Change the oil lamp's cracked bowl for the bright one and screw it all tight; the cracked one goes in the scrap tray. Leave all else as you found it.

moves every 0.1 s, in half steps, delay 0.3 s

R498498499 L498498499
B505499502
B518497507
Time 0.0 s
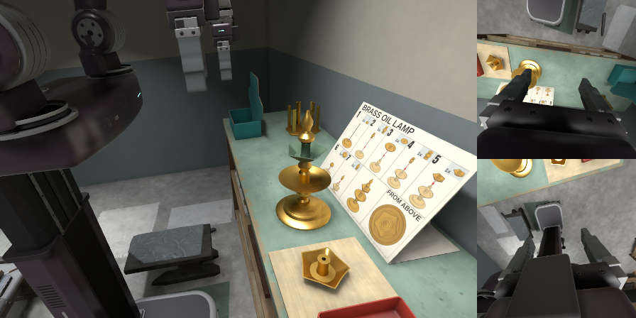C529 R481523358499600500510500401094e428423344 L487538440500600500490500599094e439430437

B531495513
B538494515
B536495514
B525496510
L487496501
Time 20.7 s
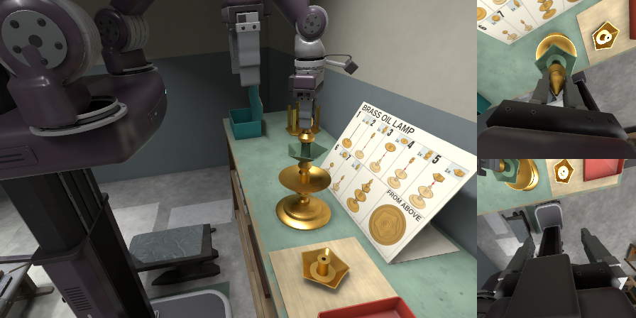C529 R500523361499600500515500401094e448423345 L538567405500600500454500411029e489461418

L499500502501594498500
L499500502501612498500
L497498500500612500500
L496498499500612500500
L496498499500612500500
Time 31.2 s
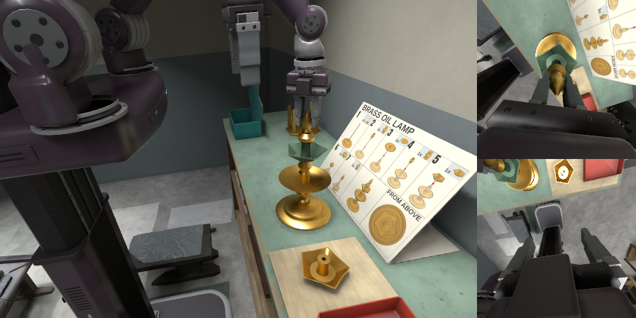C529 R500523362499600500515500401094e448423344 L538567405501600500595500468029e488461418

L497498500499390502500
L497498500499388502500
Re502502501 L497498500499390502500e506496499
L497498500497390500500
L497498500497388500500
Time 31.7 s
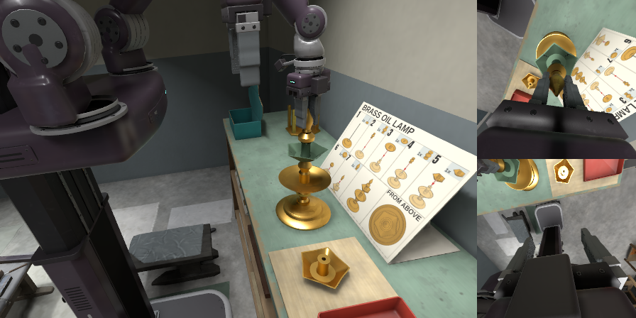C529 R500523361499600500515500401094e448424344 L538567405501600500575499566029e488461418

L497498500497390500500
L497498500497390500500
L497498500497390500500
L497498500497390500500
L497498500497388500500
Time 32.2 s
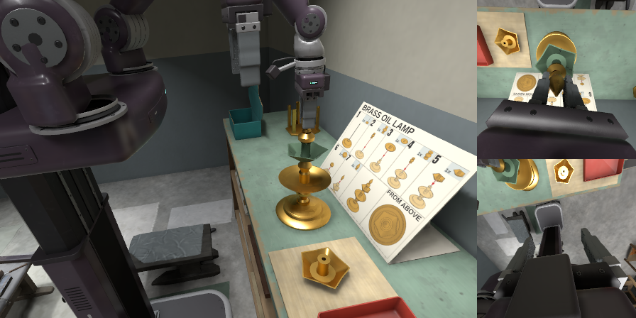C529 R500523361499600500515500401094e448424344 L538567405500600501481499598029e488461418

L497498500498390499500
L497498500498390499500
L497498500498390499500
L496498502498390499500
L496496502498390499500
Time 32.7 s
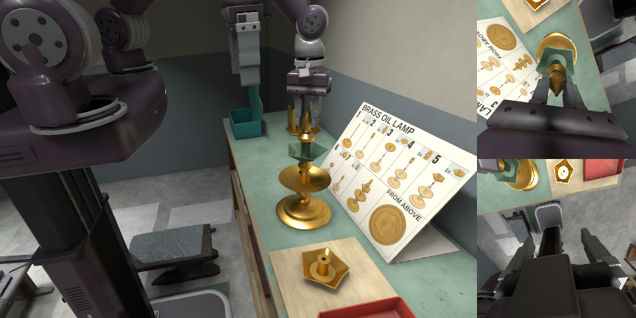C529 R500523361499600500515500401094e448424344 L538567405500600501406500533029e489461418

L496496502498388499500
L496494502498390499500
L496494502500396500500
L497494500500436500500
L497496500500478500500
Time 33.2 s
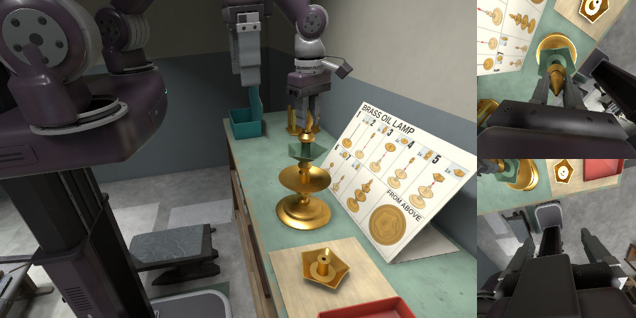C529 R500523361499600500515500401094e448424344 L538567405500600500424500435029e488460418

hold
hold
L496480502
L496464502
L491456509
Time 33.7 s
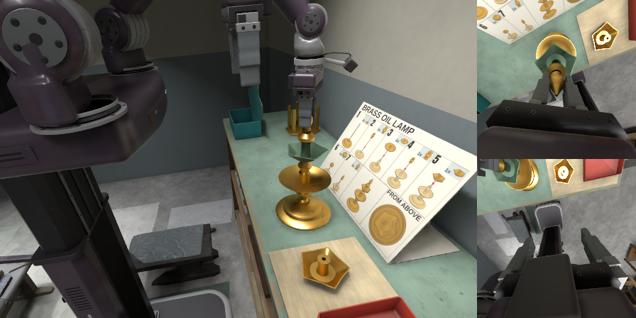C529 R500523361499600500515500401094e448424344 L538566405500600500455500411029e488460418

R498500503 L486458520
R510510517 L481470538
R524524532 L474484558
R542540551 L465494578
R553552567 L458494592
